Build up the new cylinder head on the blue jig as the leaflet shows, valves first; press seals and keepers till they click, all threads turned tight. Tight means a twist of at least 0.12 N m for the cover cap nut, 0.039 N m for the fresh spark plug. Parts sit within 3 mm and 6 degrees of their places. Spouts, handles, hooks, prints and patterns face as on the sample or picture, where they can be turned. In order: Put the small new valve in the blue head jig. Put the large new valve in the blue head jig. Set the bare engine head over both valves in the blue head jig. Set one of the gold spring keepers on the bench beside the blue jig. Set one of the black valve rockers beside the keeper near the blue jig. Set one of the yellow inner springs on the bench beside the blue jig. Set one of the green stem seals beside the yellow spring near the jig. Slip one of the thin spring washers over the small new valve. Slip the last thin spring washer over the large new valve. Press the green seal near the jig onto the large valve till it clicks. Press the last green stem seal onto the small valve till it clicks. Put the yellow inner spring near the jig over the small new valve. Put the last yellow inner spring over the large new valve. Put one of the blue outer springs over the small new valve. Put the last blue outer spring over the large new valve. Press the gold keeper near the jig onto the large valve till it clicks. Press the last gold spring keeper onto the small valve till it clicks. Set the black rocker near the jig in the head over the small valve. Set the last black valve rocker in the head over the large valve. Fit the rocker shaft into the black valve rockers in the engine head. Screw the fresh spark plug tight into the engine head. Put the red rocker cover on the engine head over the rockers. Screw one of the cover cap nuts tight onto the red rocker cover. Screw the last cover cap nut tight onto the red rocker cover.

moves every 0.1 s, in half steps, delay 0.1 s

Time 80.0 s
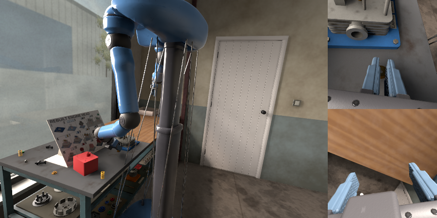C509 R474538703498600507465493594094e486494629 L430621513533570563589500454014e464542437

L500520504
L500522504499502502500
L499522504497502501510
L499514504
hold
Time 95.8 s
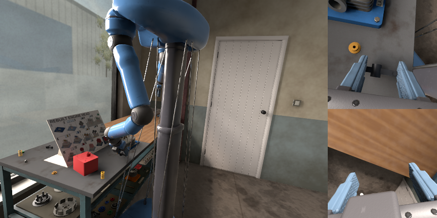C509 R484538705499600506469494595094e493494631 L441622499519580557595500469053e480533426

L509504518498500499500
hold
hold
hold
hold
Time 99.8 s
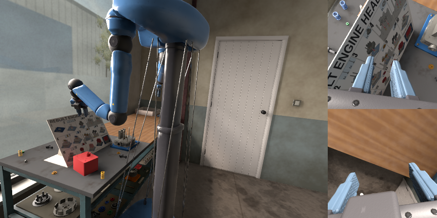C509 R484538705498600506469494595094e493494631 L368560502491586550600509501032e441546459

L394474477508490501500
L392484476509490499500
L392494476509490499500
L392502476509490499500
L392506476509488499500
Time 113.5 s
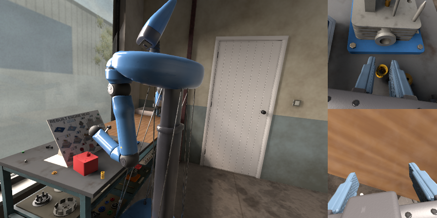C509 R484593705499600506469494595094e493550631 L419622520533570563589500454027e464597445

hold
hold
hold
L496504507
L495504509
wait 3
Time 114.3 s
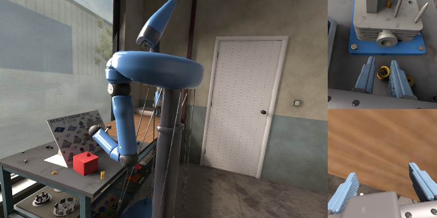C509 R484593705499600506469494595094e493550631 L418622521533571563589500454027e463598445

L499488504
L498470506
L494450511497498501500
L489434521499496504500
L475426542499490508500
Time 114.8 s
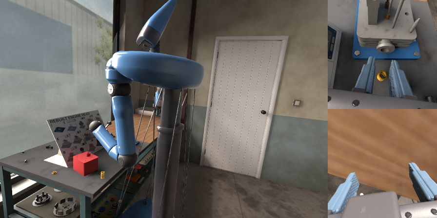C509 R484593705499600506469494595094e493550631 L418613522531571563589501455027e461598446

L462426561501482511500
L455428571500478513500
L450430574501478515500
L447430571504478514500
L443430567504478512500
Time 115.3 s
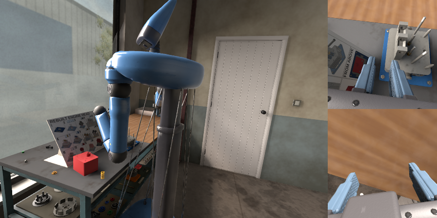C509 R484593705499600506469494595094e493551631 L407592538511573567595513471027e445600458

L440430564504480512500
L436428559506480513500
L428428550508482509500
L425430540508484507500
L418430525509486505500
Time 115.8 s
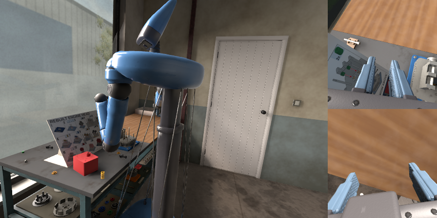C509 R484593705499600506469494595094e493551631 L390571553491569572597523490027e428596479

L411434512510488501500
L406446496509490499500
L405456481509492499500
L403468467508494496500
L405480455506496494500
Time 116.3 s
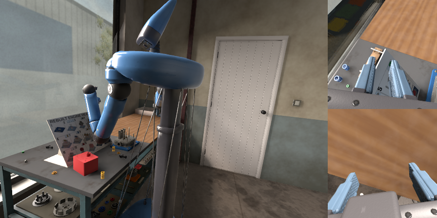C509 R484593705499600506469494595094e493551631 L366555552483563576597524501027e410588488

L409492446506496494500
L413502439504496493500
L419512433504496493500
L423522428504494493500
L428528425504494495500
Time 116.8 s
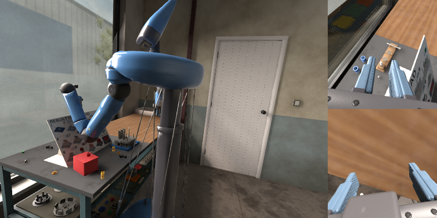C509 R484593705499600506469494595094e493550631 L342555534485560578598518505027e397583479

L431534424504494495500
L435540425504494495500
L436546428504492495500
L435552430506492496500
L436556434506492496500
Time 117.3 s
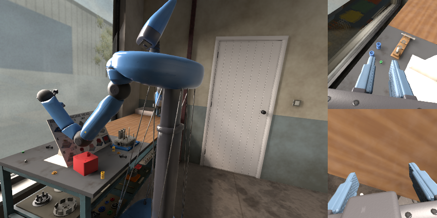C509 R484593705499600506469494595094e493550631 L325564512483558580599512512027e393584466

L434562438506490496500
L433566443506488496500
L432572452506486496500
L431576462506486496500
L430580470506486496500
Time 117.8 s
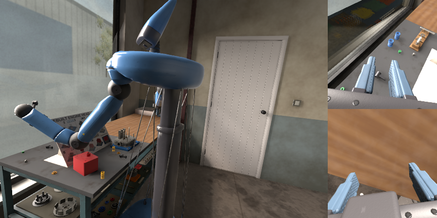C509 R484593705499600506469494595094e493550631 L307581496477553582597507522027e393584457

L429582478505484497500
L429584486505482497500
L429586491505482497500
L434584495503484497500
L441580499503486497500
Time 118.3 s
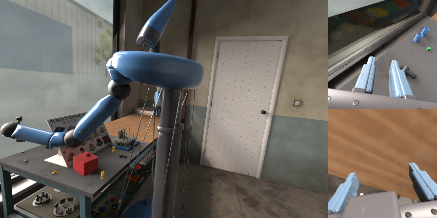C509 R484593705499600506469494595094e493550631 L288604490467549581593502536027e388580454

L453570503503488499500
L467558504500490500500
L481542506500494500500
L491528508
L496516505
